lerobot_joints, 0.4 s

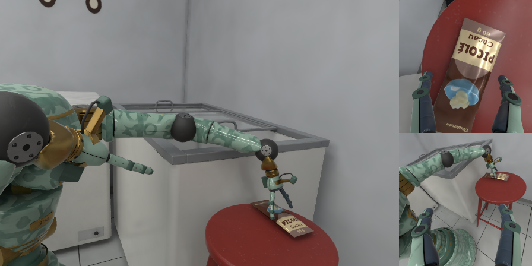R joints 64 48 -17 121 117 -79 84, 352 -83 1009, 4 91 -41, 97 -14 -20, 83, tips 0 -50 96, 0 49 97. L joints 99 41 -104 41 115 -58 56, 600 315 770, 37 -21 -91, -48 -88 1, 83, tips 0 50 96, 0 -49 97. Torso joints 218. Camera 569 -399 1142, -29 93 -24, 95 31 6
{"right_j1.pos": 64.2, "right_j2.pos": 47.6, "right_j3.pos": -16.5, "right_j4.pos": 121.4, "right_j5.pos": 117.1, "right_j6.pos": -78.6, "right_j7.pos": 84.0, "right_grip.pos": 100, "right_thumb_x.pos": 0.0, "right_thumb_y.pos": -49.5, "right_thumb_z.pos": 96.4, "right_index_x.pos": 0.0, "right_index_y.pos": 49.0, "right_index_z.pos": 96.9, "left_j1.pos": 98.7, "left_j2.pos": 40.7, "left_j3.pos": -103.7, "left_j4.pos": 41.4, "left_j5.pos": 114.7, "left_j6.pos": -58.1, "left_j7.pos": 56.0, "left_grip.pos": 100, "left_thumb_x.pos": 0.0, "left_thumb_y.pos": 49.7, "left_thumb_z.pos": 96.0, "left_index_x.pos": 0.0, "left_index_y.pos": -49.2, "left_index_z.pos": 97.2, "t1.pos": 217.8}

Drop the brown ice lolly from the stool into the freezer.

{"right_j1.pos": 64.1, "right_j2.pos": 47.6, "right_j3.pos": -16.5, "right_j4.pos": 121.4, "right_j5.pos": 117.1, "right_j6.pos": -78.6, "right_j7.pos": 84.0, "right_grip.pos": 100, "right_thumb_x.pos": 0.0, "right_thumb_y.pos": -49.5, "right_thumb_z.pos": 96.5, "right_index_x.pos": 0.0, "right_index_y.pos": 49.0, "right_index_z.pos": 96.9, "left_j1.pos": 95.4, "left_j2.pos": 39.0, "left_j3.pos": -102.6, "left_j4.pos": 38.4, "left_j5.pos": 114.8, "left_j6.pos": -56.5, "left_j7.pos": 54.2, "left_grip.pos": 100, "left_thumb_x.pos": 0.0, "left_thumb_y.pos": 50.6, "left_thumb_z.pos": 96.7, "left_index_x.pos": 0.0, "left_index_y.pos": -49.4, "left_index_z.pos": 97.2, "t1.pos": 217.8}
